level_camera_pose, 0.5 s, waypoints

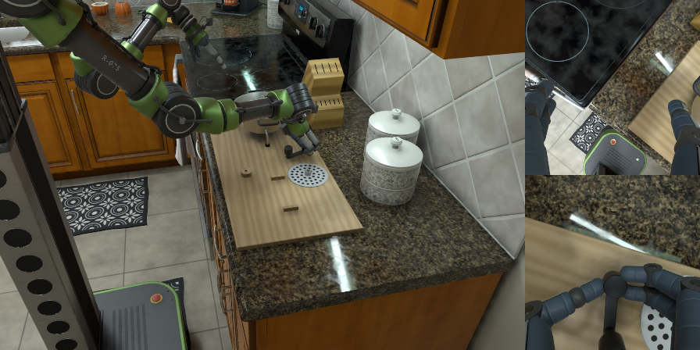R 135 710 1124, 36 92 17, 56 -6 -83, 15, tips 0 -15 128, 12 16 130, -12 17 131. L -187 559 1462, 29 91 31, 73 0 -68, 126, tips 0 75 145, 12 -74 147, -12 -74 147. Base. Camera 1659, 0 58 81, 100 0 0
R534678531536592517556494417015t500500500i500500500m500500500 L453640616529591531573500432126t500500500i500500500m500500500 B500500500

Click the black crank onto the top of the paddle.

R526652540534592518564491424000t500507497i500493497m500492496
